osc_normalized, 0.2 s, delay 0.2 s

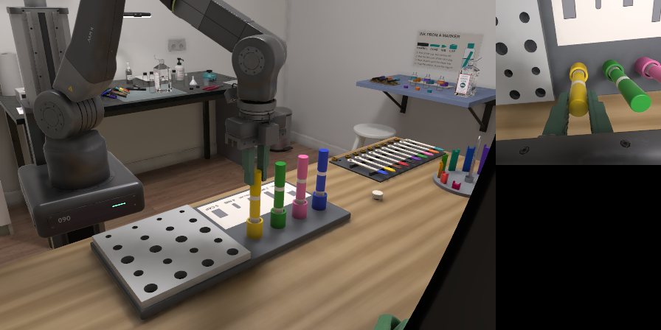R 508 235 153, 0 0 -100, -6 100 0, 21. Camera 1061 -174 464, -75 53 -39, 57 82 1

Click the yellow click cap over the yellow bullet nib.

[0.000, 0.000, 0.000, 0.000, 0.000, 0.000, 0.02]
